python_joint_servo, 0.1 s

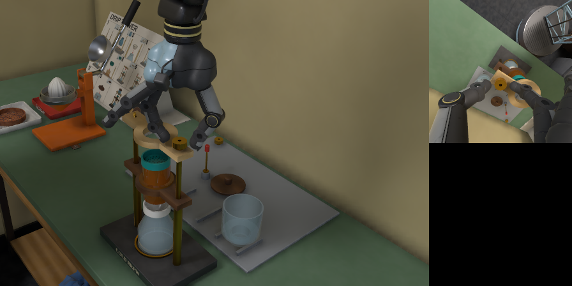R joints 30 37 27 123 -36 28 -123, 587 -67 337, -1 0 -100, -84 54 0, 38, tips 0 -32 176, 30 124 157, 0 30 178, -30 125 157. Torso joints 793. Base. Camera 448 -808 771, 23 83 -51, 97 -23 6
arm.servo_j([0.515, 0.647, 0.463, 2.152, -0.628, 0.482, -2.139])
arm.gripper.move(0.038)
arm.move_thumb(0.000, -0.032, 0.176)
arm.move_index(0.030, 0.124, 0.157)
arm.move_middle(0.000, 0.030, 0.178)
arm.move_ring(-0.030, 0.125, 0.157)
torso.move(0.793)
base.move(0.000, 0.000, 0.000)

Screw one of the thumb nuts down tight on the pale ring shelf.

arm.servo_j([0.604, 0.679, 0.570, 2.153, -0.746, 0.517, -2.458])
arm.move_index(0.030, 0.125, 0.157)
arm.move_ring(-0.030, 0.125, 0.156)
